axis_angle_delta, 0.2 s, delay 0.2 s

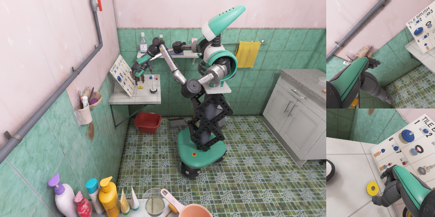R 624 -264 873, 0 0 -100, 77 64 0, 40, tips 15 9 124, 15 84 125, 6 44 74, -10 40 66, -22 39 60. L 538 203 1195, 0 0 -100, -100 0 0, 96, tips 15 12 123, 21 -106 124, 4 -106 125, -13 -107 122, -28 -104 102. Base. Camera 435 1240 1660, -2 -81 -59, -100 2 1

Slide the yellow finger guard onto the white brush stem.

right position: 0.0 0.0 -1.2; rotation: -0.15 -0.34 -0.93 0.1; gripper: 3.9; index: 0.0 0.0 0.0; middle: 0.0 0.0 0.0; ring: 0.0 0.0 0.0; little: 0.0 0.0 0.0
left position: 0.0 0.0 0.0
base: 0.0 0.0 0.0
